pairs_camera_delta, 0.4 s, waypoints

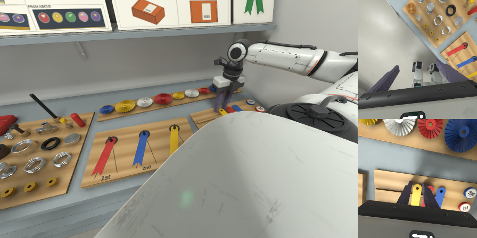R 206 -55 594, 0 70 72, 93 -25 25, 34. L -367 147 90, 0 69 72, 35 -67 65, 128. Base. Head -52 46. Camera 415, 0 -70 -72

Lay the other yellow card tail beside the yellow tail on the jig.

R: position x=+7 y=+13 z=-12 | L: position x=+0 y=+0 z=+0 | base forward=+0 left=+0 turn_left=+0.0 | head pan=+0.1 tilt=-0.1
